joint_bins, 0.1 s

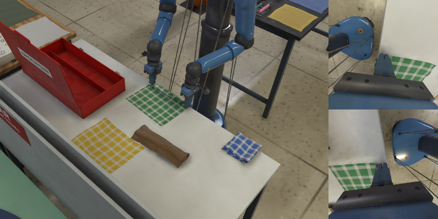R joints -30 -17 105 -2 -85 -60, 311 -93 24, 7 0 -100, -100 0 -7, 2. L joints -14 -21 108 -1 -84 -77, 311 162 25, 7 -1 -100, 100 -1 7, 2. Torso joints 828. Base. Camera 1357 899 1305, -53 -45 -72, -67 74 3

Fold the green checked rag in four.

129 128 127 129 128 127 0 129 129 127 129 128 127 0 128 128 128 128
